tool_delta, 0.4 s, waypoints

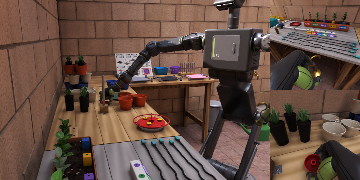R -207 447 1525, -22 84 -49, -92 -1 40, 33, tips 15 14 124, 15 79 126, 6 44 74, -10 40 66, -21 39 60. L 485 327 843, -45 83 33, 60 0 80, 10, tips 16 -29 124, 15 -63 125, 7 -45 63, -10 -43 56, -22 -42 51. Base. Camera 469, 0 23 97, 100 0 0

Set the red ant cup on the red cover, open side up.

R552470449509500486483t501523496i502478496m500500493r500500493l501501495 L500500500500500500490t501482494i503519493m500500500r500500500l501501501
